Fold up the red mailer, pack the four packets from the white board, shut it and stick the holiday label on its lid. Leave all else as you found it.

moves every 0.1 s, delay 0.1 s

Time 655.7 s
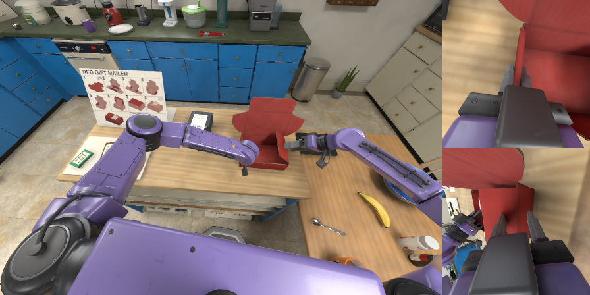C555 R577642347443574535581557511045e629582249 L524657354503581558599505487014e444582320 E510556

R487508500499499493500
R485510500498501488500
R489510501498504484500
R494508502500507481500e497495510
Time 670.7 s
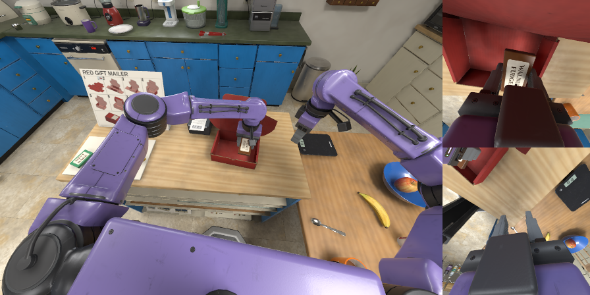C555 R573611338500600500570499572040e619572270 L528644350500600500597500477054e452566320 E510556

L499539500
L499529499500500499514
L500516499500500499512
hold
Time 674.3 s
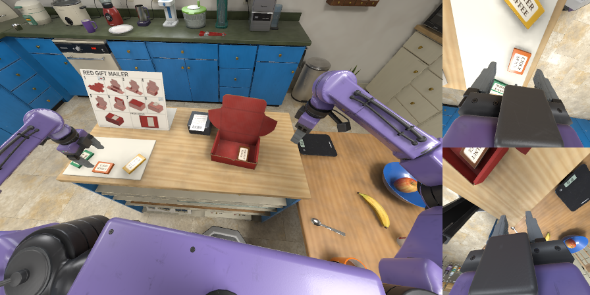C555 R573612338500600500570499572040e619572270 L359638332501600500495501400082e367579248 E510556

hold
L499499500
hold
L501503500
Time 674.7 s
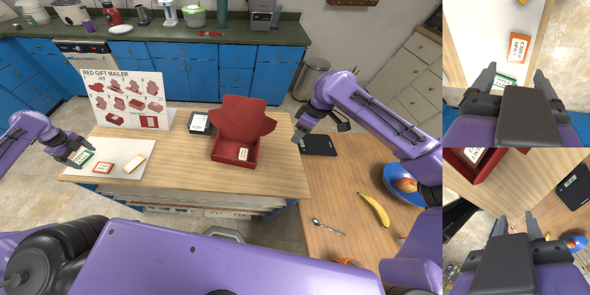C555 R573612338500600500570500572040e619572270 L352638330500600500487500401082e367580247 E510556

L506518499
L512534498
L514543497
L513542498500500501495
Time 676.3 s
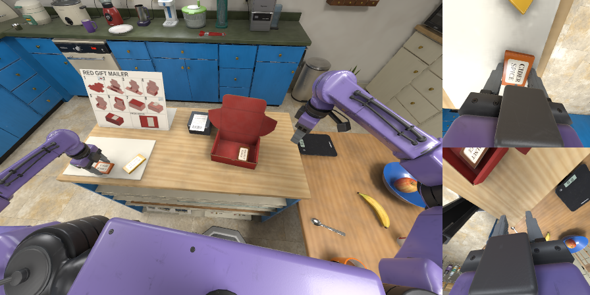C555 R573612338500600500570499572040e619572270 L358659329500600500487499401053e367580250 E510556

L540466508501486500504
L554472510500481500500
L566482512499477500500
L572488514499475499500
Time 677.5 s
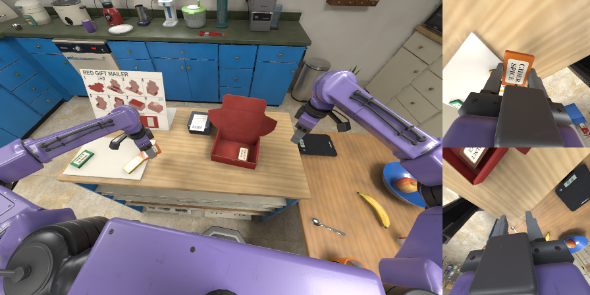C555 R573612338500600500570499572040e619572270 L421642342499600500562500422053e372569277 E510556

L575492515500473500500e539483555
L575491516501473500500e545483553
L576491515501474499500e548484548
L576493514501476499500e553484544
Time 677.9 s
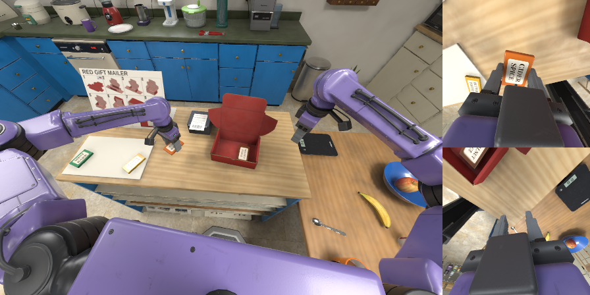C555 R573611338500600500570499572040e619571270 L448639347498600499584501446053e385562296 E510556

L576494513501479499500e558486540
L576497512501483499500e561491535
L577500510501489499500e563496530
L577503508500493499500e565501525
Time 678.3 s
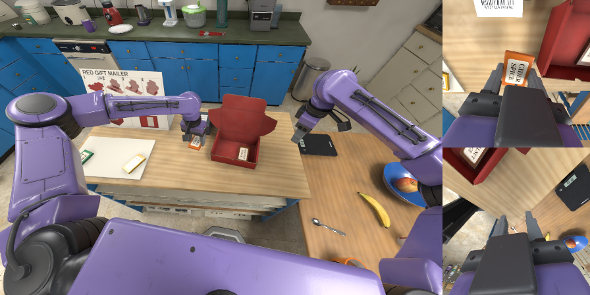C555 R573611338500600500570499572040e619572270 L478637352499600500596501473053e411557314 E510556

L577504507e568504520
L572505506e565508514
L551503504
hold
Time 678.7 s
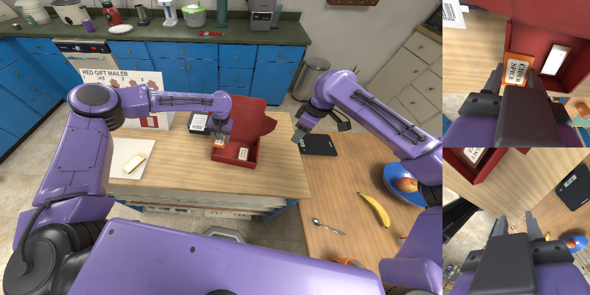C555 R573611338500600500570499572040e619572270 L501639354499600499597501477053e430559319 E510556

L506500501
hold
hold
hold
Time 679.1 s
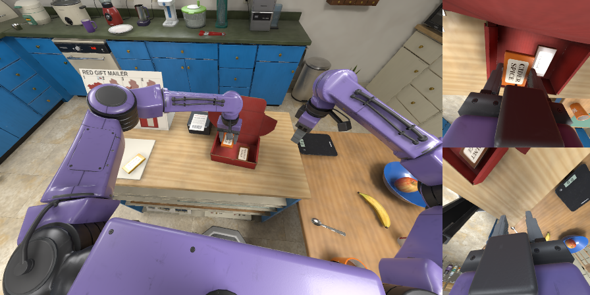C555 R573611338500600500570499572040e619572270 L507639355500600499597500477053e435560320 E510556

hold
L500517500501500500490
L499535500
L498549500e505527503
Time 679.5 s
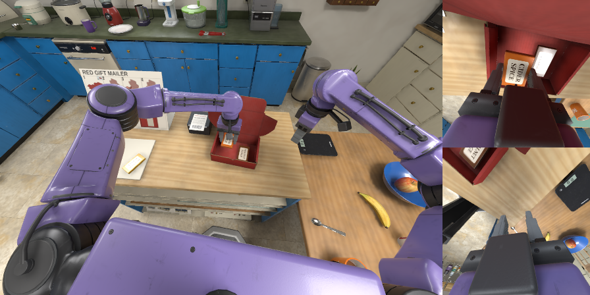C555 R573611338500600500570500572040e619572270 L507642355499600500597501477053e436562320 E510556

L499548501e505527502
L499540501e505525502
L500529500500500500514
L500516500500500500513
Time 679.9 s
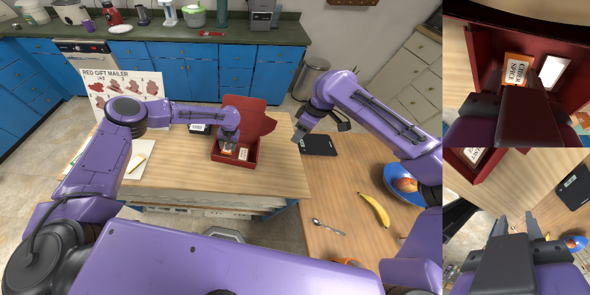C555 R573612338500600500570499572040e619572270 L507657355499600500597500477053e438569321 E510556

hold
hold
L500496500
L500474500
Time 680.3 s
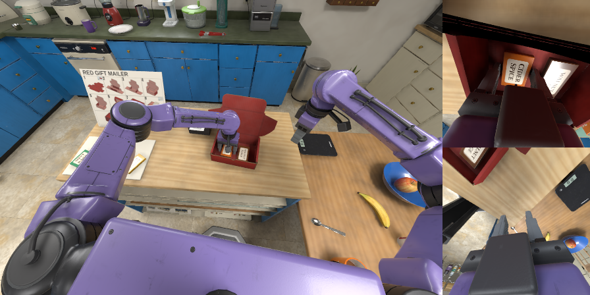C555 R573612338500600500570499572040e619572270 L507661355499600500597501477066e439572321 E510556

L498451500e489474499
L492439498
L482443496
L466457494
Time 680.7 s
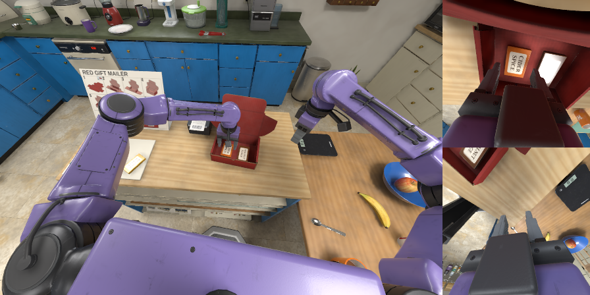C555 R573611338500600500570500572040e619572270 L506648355500600500597500477066e435564320 E510556

L453470492e452481488
L439484490e440490483
L431492488499501500500e436496478
L426497486499503500500e434500472
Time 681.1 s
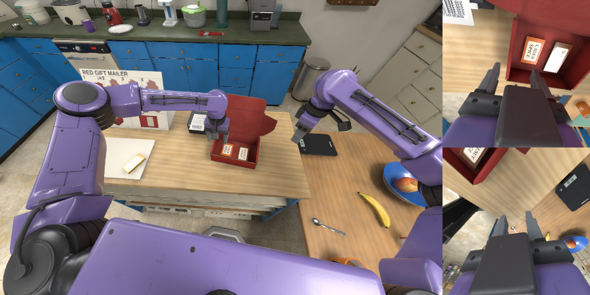C555 R573611338500600500570500572040e619572270 L492635353500600501597500477066e419556317 E510556

L426499484499504501500e436504467
L426500483499506501500e439509462
L427502483499507501504e444512458
L427503483499508501500e446515452
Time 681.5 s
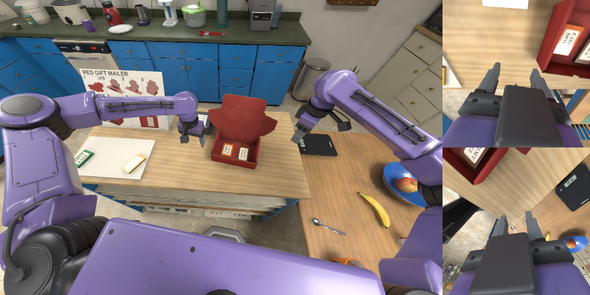C555 R573611338500600500570500572040e619572270 L466635348500600500596500473066e397557306 E510556

L427503482500508501500e451517447
L426503482500508501500e456520443
L426503482499509501505e461523440
L427503482499509501500
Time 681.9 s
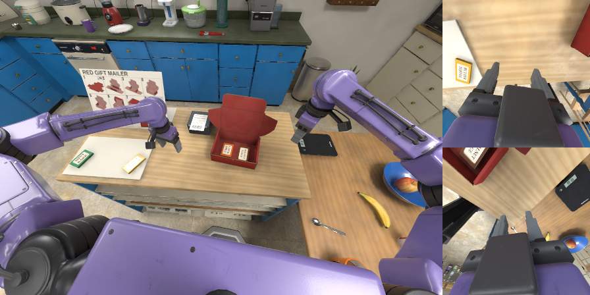C555 R573611338500600500570500572040e619572270 L441635342500600501593500463070e378563287 E510556

L427503482499509501500
L427503482499508501500
L427503482499508501507
L426503482500508501500
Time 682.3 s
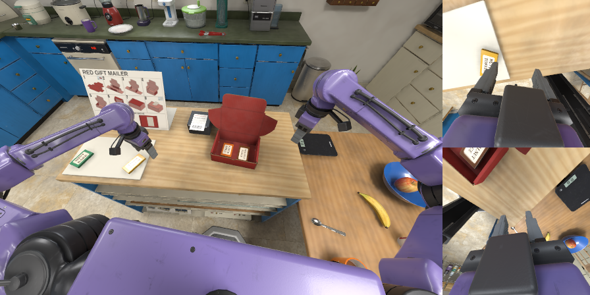C555 R573611338500600500570500572040e619572270 L415636336500600500589500454075e369573266 E510556

L430503483500508501500
L451502488499506501500e499509471
L475501494499503501500e500503488
Le500499499
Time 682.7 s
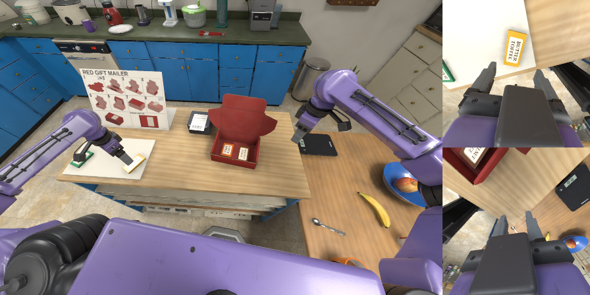C555 R573611338500600500570499572040e619572270 L392637330501600501584500446082e367581249 E510556

hold
hold
hold
hold
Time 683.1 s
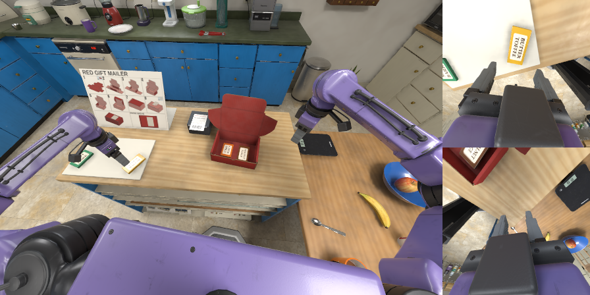C555 R573611338500600500570500572040e619572270 L390637330500600500584500445082e367581249 E510556

L499500499
L499499499
hold
hold
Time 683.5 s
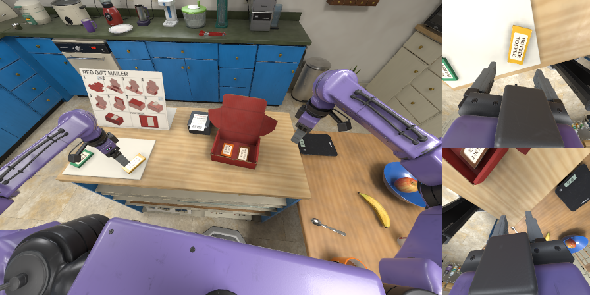C555 R573611338500600500570499572040e619572270 L389637329500600500584500445082e367581249 E510556

hold
L505518507
L509535514
L511546517
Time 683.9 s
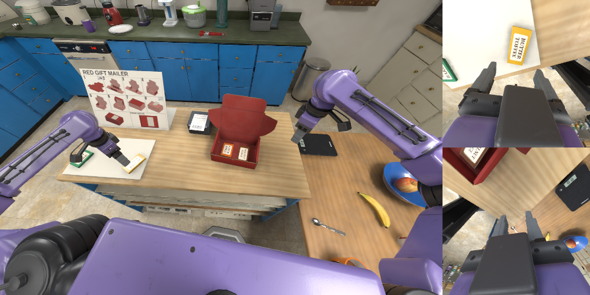C555 R573611338500600501570499572040e619572270 L390640331500600500584500445082e367581249 E510556

L509545516500500500495
L506539509
L503532504501500500493
L500519500
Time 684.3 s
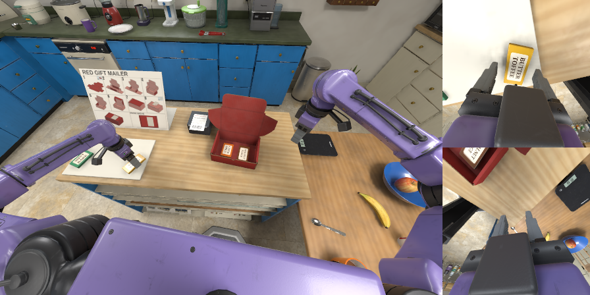C555 R573611338500600500570499572040e619572270 L393655335500600499584500445070e368577259 E510556

L500509500501500500493
hold
L500500500500500500493
hold
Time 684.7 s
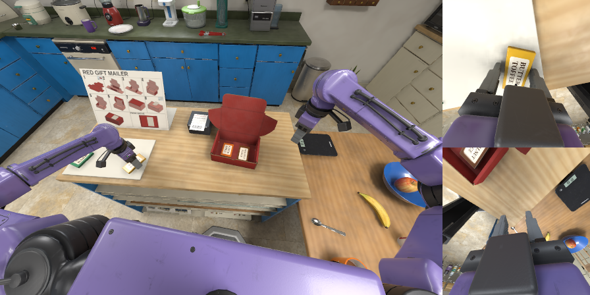C555 R573611338500600500570499572040e619572270 L393659335500600500584500445056e368576261 E510556

L500499500500500500493
hold
L500500500500500500493
hold
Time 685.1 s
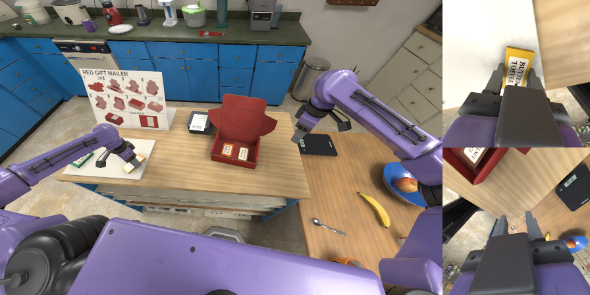C555 R573611338500600500570499572040e619572270 L393659335500600500584500445049e368576261 E510556

L502497500
L511483502500499500500
L522468505501497500500
L539464508500495500500
L551470511500494500500
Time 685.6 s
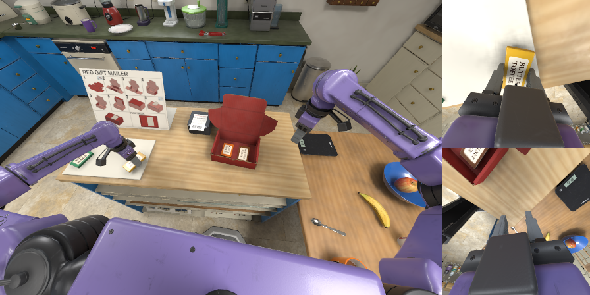C555 R573611338500600500570499572040e619572270 L397654336500600500584500446049e368576260 E510556

L563479513499493500500
L569485515500492500500
L572487515500491500500
L572488515500491499500
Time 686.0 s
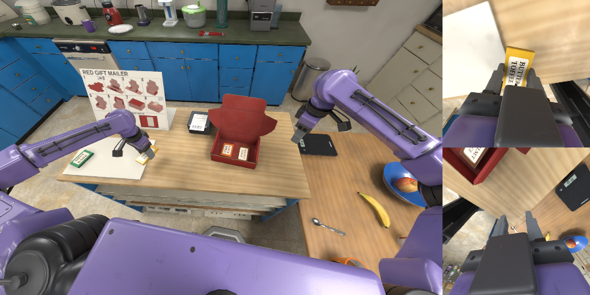C555 R573611338500600500570499572040e619572270 L416645340499600500589501454049e371570273 E510556

L573488515500491499500e534476553
L573488515501491499500e541479552
L573488515501491499500e546481549
L573488515501491499500e550481545
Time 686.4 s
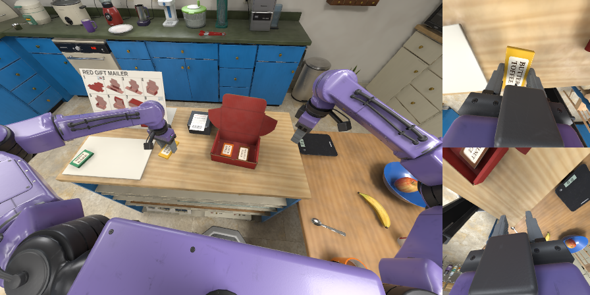C555 R573611338500600500570499572040e619572270 L442641346499600499593501464049e383560293 E510556

L573490513500492499500e552484540
L574492511500493499500e557488537
L574494508501495499500e559492532
L575497505501497499500e560495527
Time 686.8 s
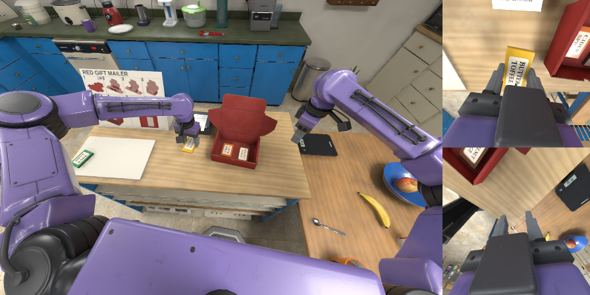C555 R573611338500600500570499572040e619572270 L471637351499600499597501475049e407554311 E510556

L575500501501498499500e560499522
L575502499e563502518
L575503497e564507514
L575503497e566509509
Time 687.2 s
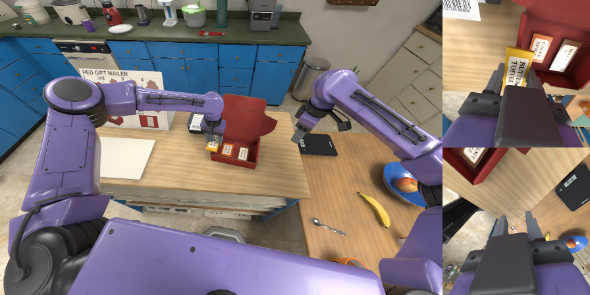C555 R573611338500600500570499572040e619572270 L494637351499600499597501477049e424553317 E510556

L576503497e567513504
L572503498
L550502498
L525501499
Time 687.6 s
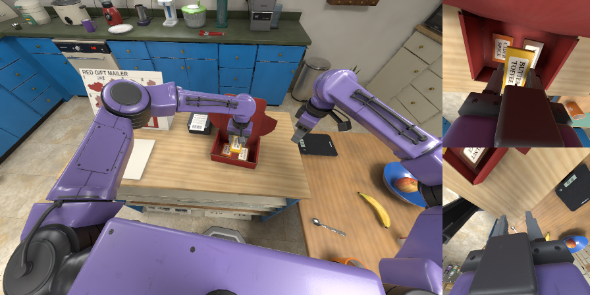C555 R573611338500600500570499572040e619572270 L520639350498600499597501477049e448557319 E510556

hold
hold
hold
hold
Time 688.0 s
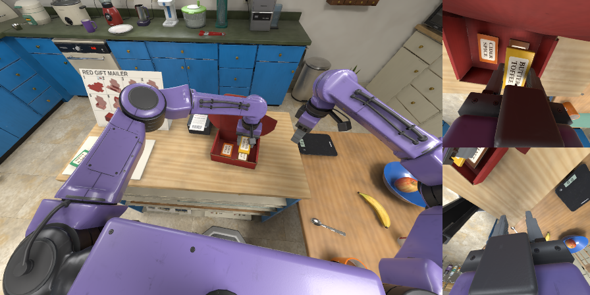C555 R573611338500600500570499572040e619572270 L527639350499600500597501477049e454558319 E510556

hold
L501499501
L500499502
hold
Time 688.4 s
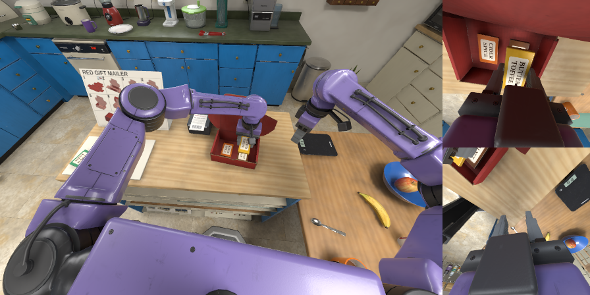C555 R573611338500600500570500572040e619572270 L527639350499600500597501477049e453558319 E510556

L500500501
hold
hold
L500516499500500500490
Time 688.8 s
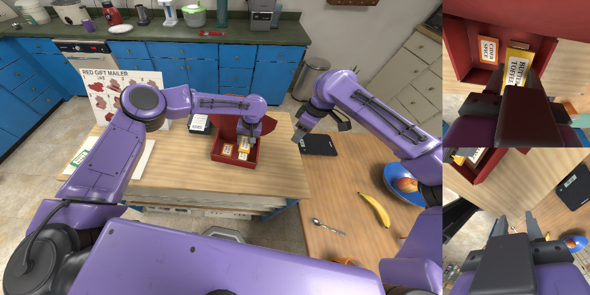C555 R573611338500600500570499572040e619572270 L527639350500600500597500477049e454559318 E510556

L500531500
L500543500e506527502
L501541501
L501533500
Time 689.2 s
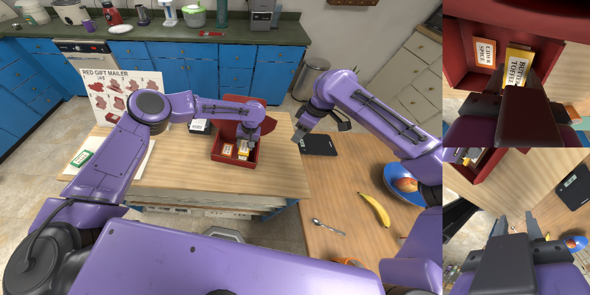C555 R573611338500600500570499572040e619572270 L527647350499600500597501477049e456563319 E510556

L500524499501500500514
L500513499500500499512
hold
hold
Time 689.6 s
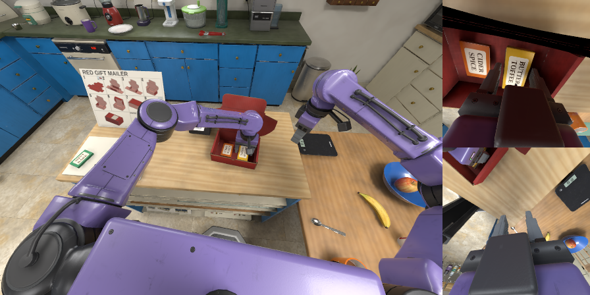C555 R573611338500600500570499572040e619572270 L527657350499600500597501477061e457569319 E510556

L499496500500500500500
L495477500
L489457500e482472502
L475449500e468466503
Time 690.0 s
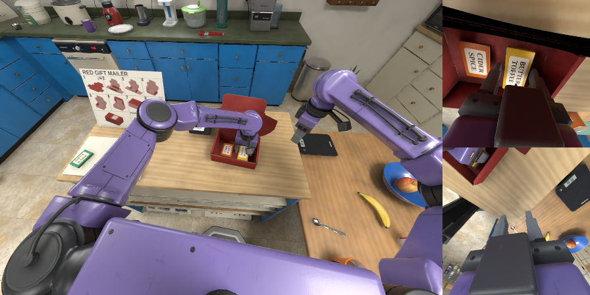C555 R573611338500600500570500572040e619572270 L527656350500600499597500477061e456568319 E510556

L461456499e456467501
L444469499e444472499
L432480499e436480496
L424487499e431485491
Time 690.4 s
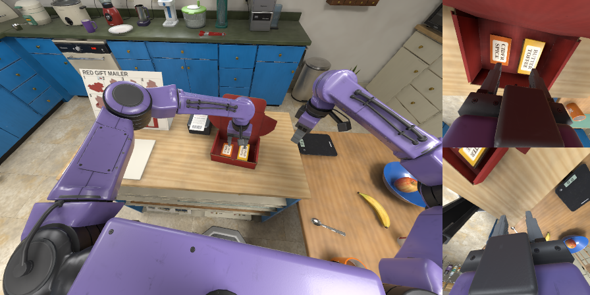C555 R573611338500600500570500572040e619572270 L512639350500600500597500477061e436555319 E510556

L422490499e430491486
L421492498e431494480
L421493497500501501500e433498475
L421495496e434502469
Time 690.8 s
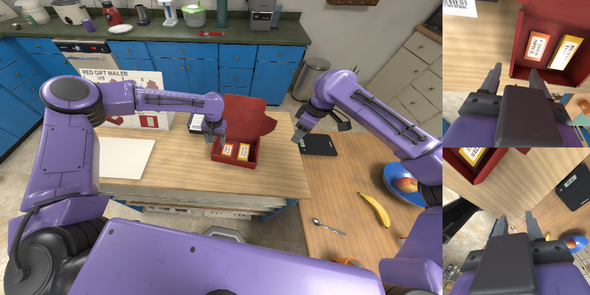C555 R573611338500600500570500572040e619572270 L489636350501600500597500477061e417552315 E510556

L421497495501501501500e437506464
L421500494501501501500e438511458
L422501493501502500506e443515454
L421502492501502500500e448520450
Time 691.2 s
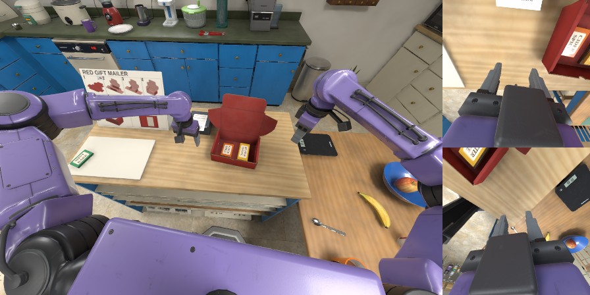C555 R573611338500600500570500572040e619572270 L457635348501600502597500475064e389555299 E510556

L421502492501502500500e453524446
L421502492501502501500e459530445
L421502492501502501506
L421502492501502501500
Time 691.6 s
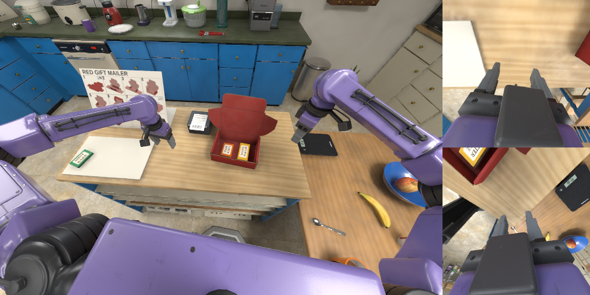C555 R573611338500600500570500572040e619572270 L434635346502600504596499473067e377562284 E510556

L421502492501502500500
L421502493501502500500
L421502493502502501505
L421502493502502501500
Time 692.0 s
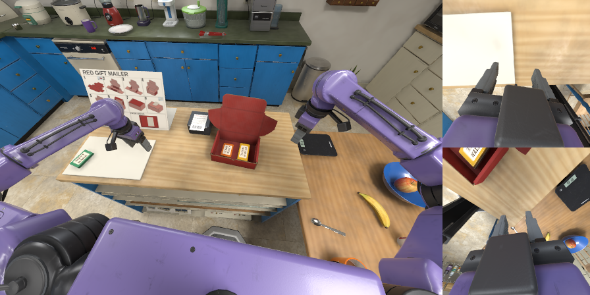C555 R573612338500600500570500572040e619572270 L406636344503600505596499471073e369573265 E510556

L421502492
L420502492501502500500
L420502492501502500506e501515483
L421502492502502500500
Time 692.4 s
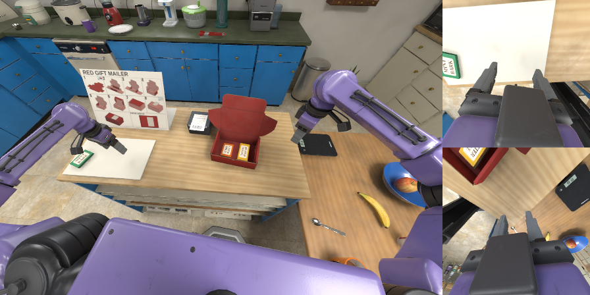C555 R573612338500600500570500572040e619572270 L378636341503600507595499468078e367580254 E510556

L421501492502502501500
L421501492502502501500
L421501492501502501508
L421502493501502500500
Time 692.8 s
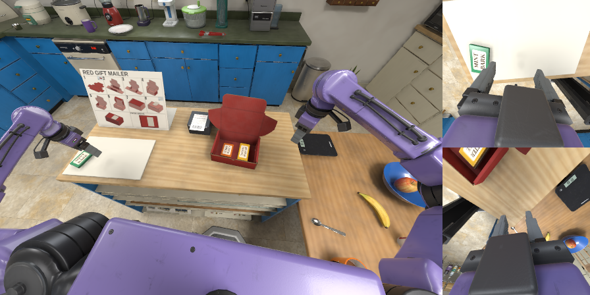C555 R573611338500600500570499572040e619572270 L351637338504599510594499466084e368583251 E510556

L425502493
L447500495502501501500
L473499497
hold
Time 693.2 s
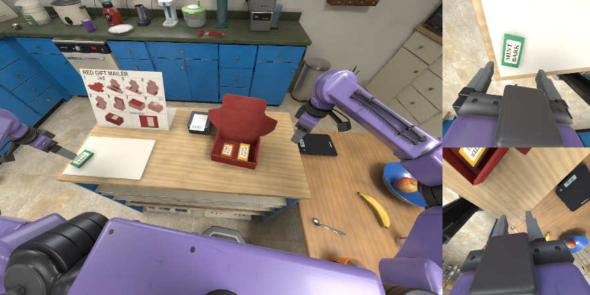C555 R573611338500600500570499572040e620572270 L325638336505599511593499464092e368578260 E510556

hold
hold
hold
hold
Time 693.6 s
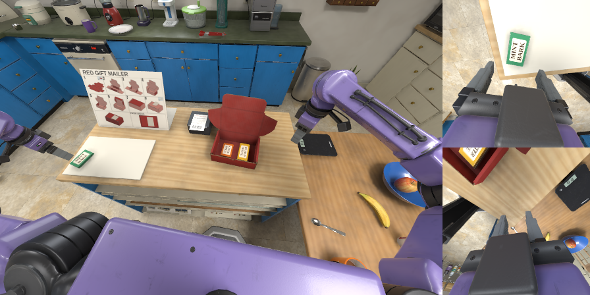C555 R573612338500600500570499572040e619572270 L324637336504599511593500464092e368578260 E510556

L499500500
hold
hold
L500500500
hold
